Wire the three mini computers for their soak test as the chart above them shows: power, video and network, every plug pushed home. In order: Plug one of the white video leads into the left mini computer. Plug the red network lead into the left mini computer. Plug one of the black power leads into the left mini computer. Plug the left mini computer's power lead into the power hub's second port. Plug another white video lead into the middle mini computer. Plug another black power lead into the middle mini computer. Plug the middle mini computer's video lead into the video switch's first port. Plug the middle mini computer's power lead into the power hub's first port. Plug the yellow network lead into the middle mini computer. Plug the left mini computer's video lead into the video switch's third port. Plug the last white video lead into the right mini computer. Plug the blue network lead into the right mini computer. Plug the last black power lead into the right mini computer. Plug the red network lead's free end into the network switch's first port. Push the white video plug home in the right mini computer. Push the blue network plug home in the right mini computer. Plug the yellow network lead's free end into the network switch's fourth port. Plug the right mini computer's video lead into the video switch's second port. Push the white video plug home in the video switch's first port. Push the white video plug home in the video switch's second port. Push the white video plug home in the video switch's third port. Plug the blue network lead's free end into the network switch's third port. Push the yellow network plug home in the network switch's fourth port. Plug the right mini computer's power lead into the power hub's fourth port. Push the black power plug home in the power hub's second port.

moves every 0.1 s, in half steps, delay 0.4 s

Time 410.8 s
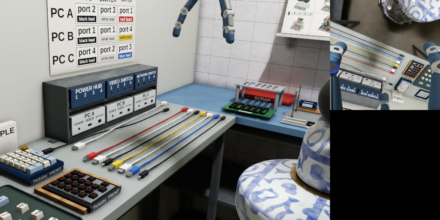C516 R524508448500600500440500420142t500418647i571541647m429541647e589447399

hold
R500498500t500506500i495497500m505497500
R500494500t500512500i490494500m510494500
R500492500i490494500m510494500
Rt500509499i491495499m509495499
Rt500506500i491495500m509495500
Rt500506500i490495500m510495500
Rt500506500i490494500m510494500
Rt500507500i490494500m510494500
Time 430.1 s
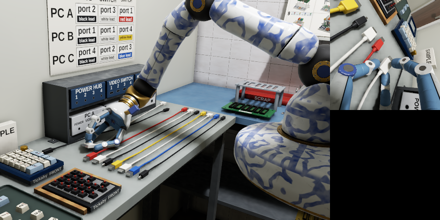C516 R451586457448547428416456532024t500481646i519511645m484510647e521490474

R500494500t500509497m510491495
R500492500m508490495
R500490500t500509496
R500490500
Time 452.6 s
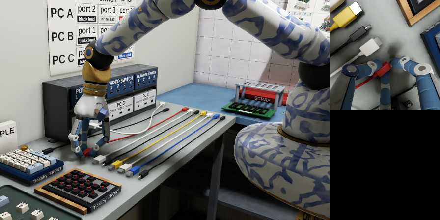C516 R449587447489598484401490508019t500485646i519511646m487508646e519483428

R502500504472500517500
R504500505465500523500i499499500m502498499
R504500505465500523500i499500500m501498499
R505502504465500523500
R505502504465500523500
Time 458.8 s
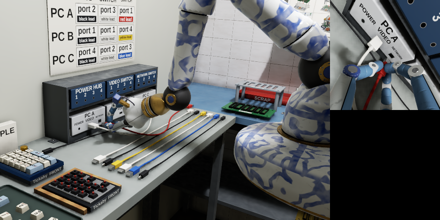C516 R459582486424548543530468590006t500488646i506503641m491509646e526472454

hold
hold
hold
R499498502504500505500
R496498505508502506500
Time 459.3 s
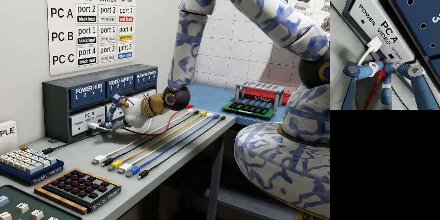C516 R458582486424548543530468590006t500488646i506503641m491510646e526473453

R494498505506502505500
R495498504505500504500
hold
R497500500
hold
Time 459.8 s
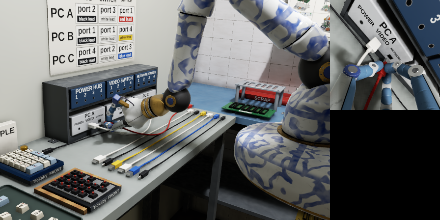C516 R458581487423545545532466588006t500488646i506503641m491510646e524474453

R500500500
hold
hold
R496498502
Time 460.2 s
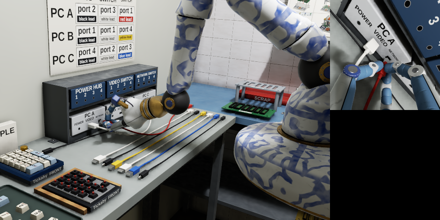C516 R457581488422543545532465588006t500488646i506503641m491510646e524475453

R492498504
R491500506
R494500505
R492498507
R487498510
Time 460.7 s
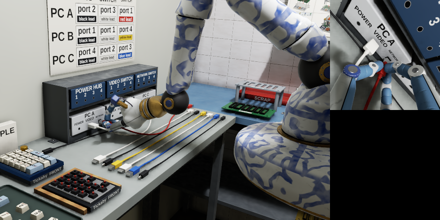C516 R456581488422543545532465588006t500488646i506503641m491510646e524475453

R488500509
hold
hold
R491500506
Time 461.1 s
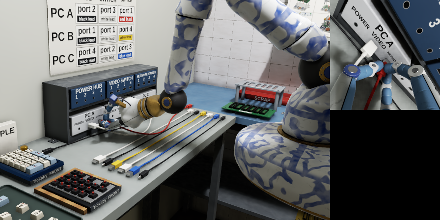C516 R455581489422543545532465588005t500488646i505503640m491510646e524475453

R490500507
R488500509
R487498510
R487500510
R487500510
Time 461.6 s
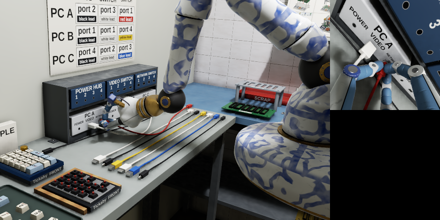C516 R455581489422543545532465588005t500488646i505503640m491510646e524475454

hold
hold
R496500505t500518490i489494493
R500500503t500512493i494497497m516487489
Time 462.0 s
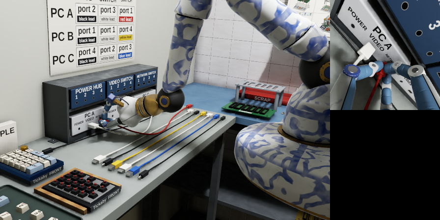C516 R454581490422544545531465588005t500488645i505503640m491510646e524475454

R503500502t500501498i504503503m503495497
R504500501t500493501i512507506m493500501
R507500498t500492501i513508506m491501501
R511500496t500493501i511506505m491501501
R513496492t500495501i505503502
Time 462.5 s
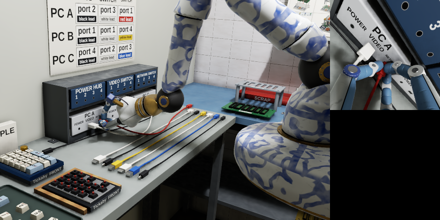C516 R454581490422543545532465588006t500487646i505503640m491510646e524475454

R514494491m498501500
Rm501500500
R504498498t500501500m501500500
hold
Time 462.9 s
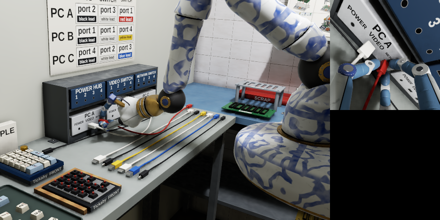C516 R455581490422543545532465588023t500480646i517509646m483510646e524475454

hold
R510492487496502489500t500500499i501501500m499501500
R515484474490504477500t500499500e534452471
R507478458482506464500e546440452
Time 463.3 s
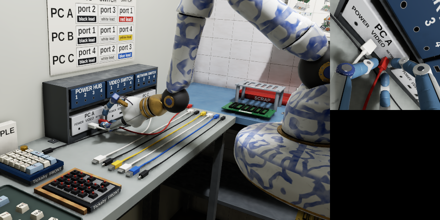C516 R457580488422543545532465588027t500478647i518510647m482510647e524474453

R490482447480508457500
R470486440481508463500
R460490437485508474500m500499500
R459498444488508479500
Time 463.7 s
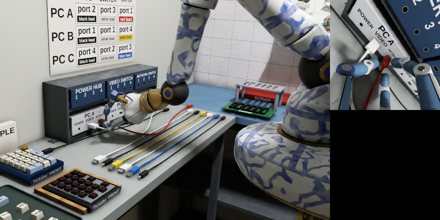C516 R459578483430557544529466590028t500478647i519511647m481511647e530466448

R464504458492506484500e486570319
R459492461495502496500e494594312
R459484464
R464488471502504501500
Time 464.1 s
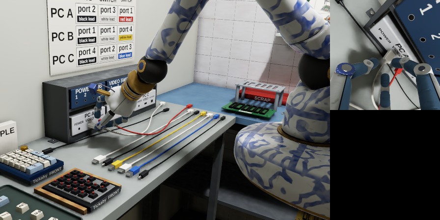C516 R453577471447575540527471592029t500478647i519511647m481511647e532465429

R470498477502504497500
R461500468502504497500
R440502457501508498500
R425504451504510501500
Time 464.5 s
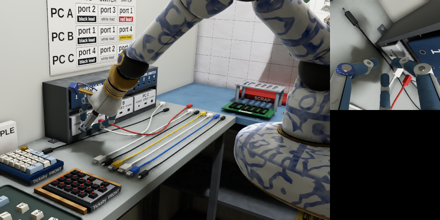C516 R446576464449577538527473592029t500478647i519511647m481511647e531479403

R430506460508510503500
R451508478508508503500i501500500
R477504490
hold
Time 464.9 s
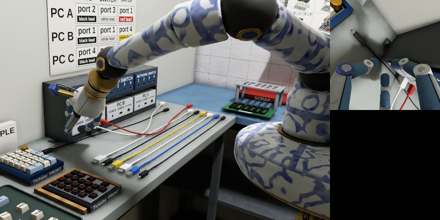C516 R436576457453578541531471591027t500478647i517511646m481511647e530495391

hold
R500500503502500501500
hold
R500500500
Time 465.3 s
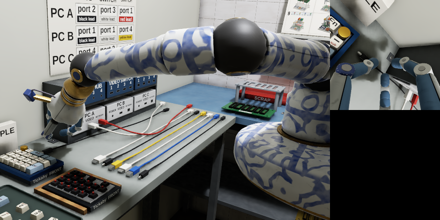C516 R428577453454576546535467588028t500478647i519511647m481511647e527510388

hold
R498502503
R489512512
R483522520
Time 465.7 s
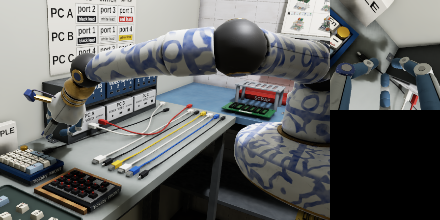C516 R428577453454575547535467588028t500478647i519511647m481511647e527510388

R480526523500498500500
R483526520
R489524512
R496522505
R500516500
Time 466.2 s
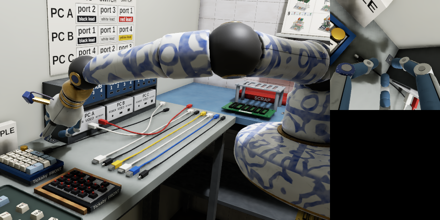C516 R425580455454575547535467587028t500478647i519511647m481511647e524513392

R504510498499494502500
R516504492498480499500e510458497
R528500486500470500500e514420505
R532500484500466500500e509392532
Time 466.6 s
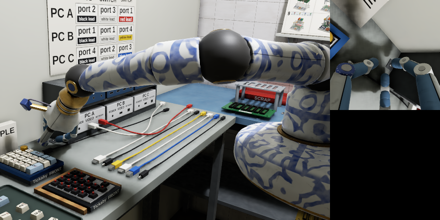C516 R423585458454575547535467588028t500478647i519511647m481511647e522515394

R532504487498468499500e499380567
R526506492500474497500e495390594
R526514495499480494500e490408620
R526520495499482494500e486422655
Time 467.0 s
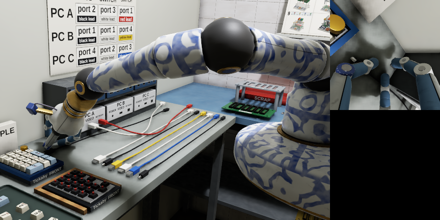C516 R426586455447575539521467592028t500478647i519511647m481511647e524501396

R520502487500476497500e496434668
R519496482498470499500t500493503m497499501e507456640
R523496480500464500500t500493503m497500501
R530502480498462499500t500496501m499500500
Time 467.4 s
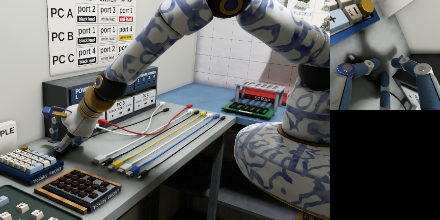C516 R431587453441575530506467594025t500481645i519511647m482511646e523484412

R532504484498462499500
R532504484497462498500
R528504486497468498500
R518504493498480499500t500501500
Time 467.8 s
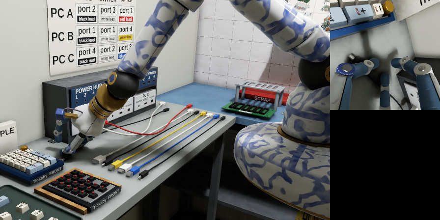C516 R436586449436575517485466593028t500477647i519511647m481511647e525473444

R507504498498486496500
R498500499499476484500t500502499
R493494500501466476500
R493490500503460472500
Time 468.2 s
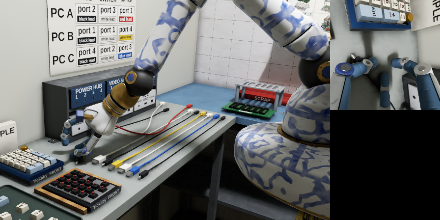C516 R442586446434575502464466587029t500476647i519511647m481511647e528471457

R494490495504458471500
R495492494507458470500
R492494494510460473500
R493496492512460474500
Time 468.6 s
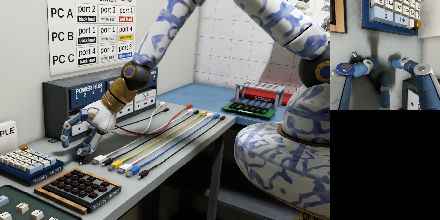C516 R442585445441581493448470580028t500478646i519511647m481511647e528471458

R493496492514460475500
R494496491515460476500
R494498488517458478500
R494500488520458480500
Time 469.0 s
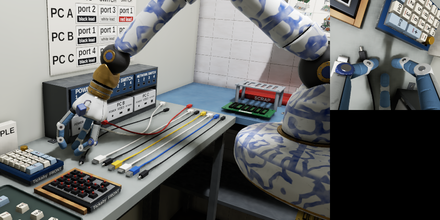C516 R441584444463591483422479559028t500478646i519511647m481511647e526473455

R494502488522460481500
R494502485520460483500
R495502486518466486500
R498500493510480493500
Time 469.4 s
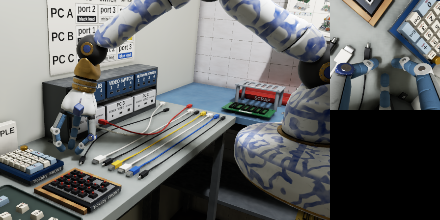C516 R440583442484597485406489531028t500478646i519511647m481511647e520480451

R501500498504494498500
hold
hold
hold
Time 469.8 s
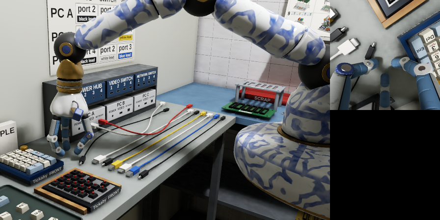C516 R440584440498600496400498502028t500478646i519511647m481511647e515488444

R507498498500482500500
R515498496500462500500
R524498498500452500500
R528500499500452500500
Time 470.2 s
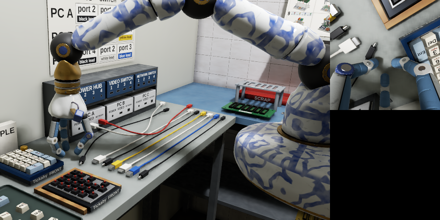C516 R440584440499600498400499500028t500478646i519511647m481511647e515488444

R533500500500452500500
R532498497500456500500
R522498497501472498500
hold
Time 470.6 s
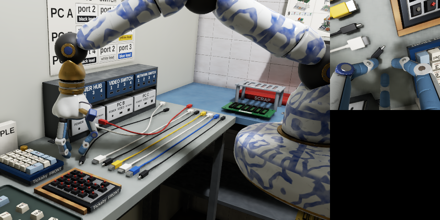C516 R444584439499600498405499470028t500478646i519511647m481511647e517484446

hold
hold
R503506500500498500500
R504512498500496500500
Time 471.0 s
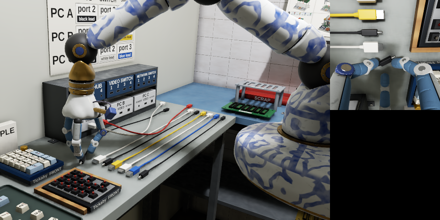C516 R449584439500600499413499450028t500478646i519511647m481511647e519481447

R504516498
R501514498
R500512500
R500512503
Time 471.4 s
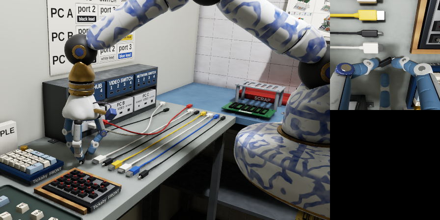C516 R449584439500600499414499449028t500478646i519511647m481511647e519481447

R500514503500500500500
R500514503t500502500i502501501m502499500
Rt500504501m504498500
Ri503502502m504498500
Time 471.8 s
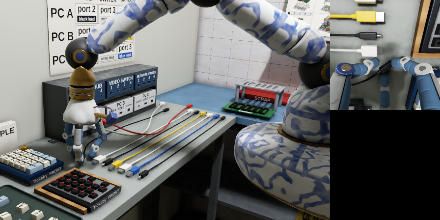C516 R449587438500600498414499448028t500478646i519511645m481511647e518482447

Rt500504500i504502502m504498500
Rt500506500m504498500
R500512503t500506500m504498500
Rt500505500i504502503m504497500
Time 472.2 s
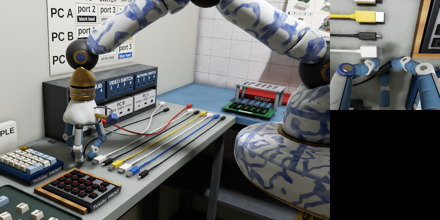C516 R449587438499600497414498448024t500481647i519511644m484509647e518482447

Rt500501500i504502503m505497500
Rt500503498i501500501m503498498
Ri500500501
hold
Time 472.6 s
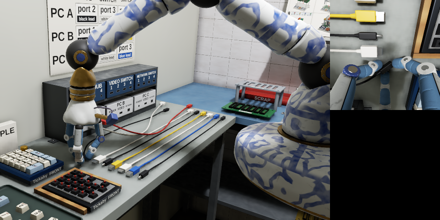C516 R449587438499600497414498448019t500486647i520512644m487508647e518482448

R500510503
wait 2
R499506504484516501500
R499502504466532502500
R498500509456538505500
R501500506455534506500
R502500507454530511500
